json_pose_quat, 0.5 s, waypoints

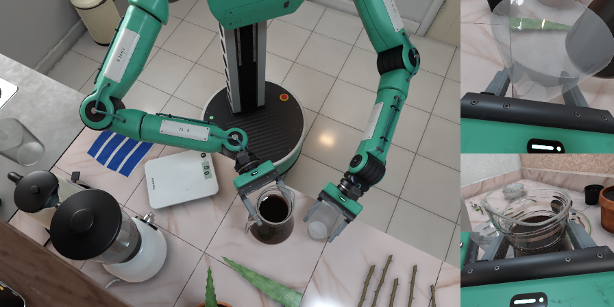R 709 -153 181, 97 21 -14, 21 -98 0, 84. L 757 -34 61, 46 -76 -47, -86 -52 0, 73. Camera 927 -267 1046, -43 5 -90, 27 96 -7
{"right": {"position": [0.709, -0.153, 0.181], "rotation": [0.069, -0.752, -0.083, -0.650], "gripper": 0.084}, "left": {"position": [0.757, -0.034, 0.061], "rotation": [0.253, 0.746, -0.422, 0.450], "gripper": 0.073}}

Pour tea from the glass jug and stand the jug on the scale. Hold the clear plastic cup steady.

{"right": {"position": [0.769, -0.210, 0.204], "rotation": [0.029, -0.750, -0.020, -0.660], "gripper": 0.076}, "left": {"rotation": [0.252, 0.744, -0.422, 0.452], "gripper": 0.070}}
